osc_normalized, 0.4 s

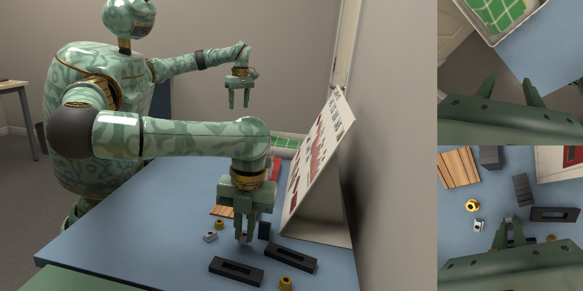R 510 -463 36, 0 1 -100, 97 -25 0, 13. L 514 235 144, 0 -1 -100, -90 -44 0, 55. Base. Camera 467 -985 430, -2 93 -36, 100 3 2

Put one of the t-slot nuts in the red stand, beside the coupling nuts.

[0.028, 0.161, 0.287, -0.005, 0.020, 0.013, 1.00, 0.000, 0.000, 0.000, 0.000, 0.000, 0.000, -0.01, 0.000, 0.000, 0.000]
